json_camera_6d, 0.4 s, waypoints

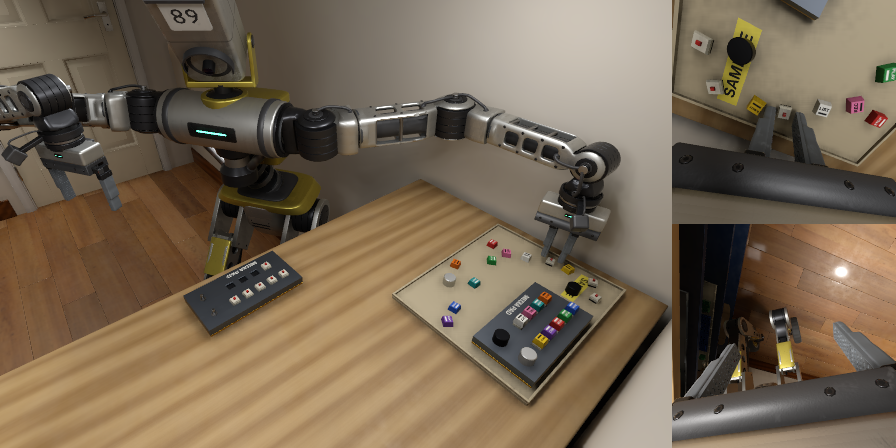R -496 -52 787, 0 80 60, -95 -19 26, 110. L 450 60 800, 0 80 60, -78 -37 50, 21. Base. Camera 563, 0 -80 -59
{"right": {"position": [-0.496, -0.052, 0.787], "rotation": [-0.321, 0.565, -0.760, -0.947, -0.188, 0.260], "gripper": 0.110}, "left": {"position": [0.450, 0.060, 0.800], "rotation": [-0.624, 0.465, -0.628, -0.782, -0.371, 0.501], "gripper": 0.021}, "base": [0.000, 0.000, 0.000]}

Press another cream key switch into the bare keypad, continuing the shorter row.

{"right": {"position": [-0.496, -0.052, 0.786], "rotation": [-0.321, 0.565, -0.760, -0.947, -0.188, 0.260], "gripper": 0.110}, "left": {"position": [0.450, 0.071, 0.807], "rotation": [-0.617, 0.469, -0.632, -0.787, -0.367, 0.496], "gripper": 0.014}, "base": [0.000, 0.000, 0.000]}
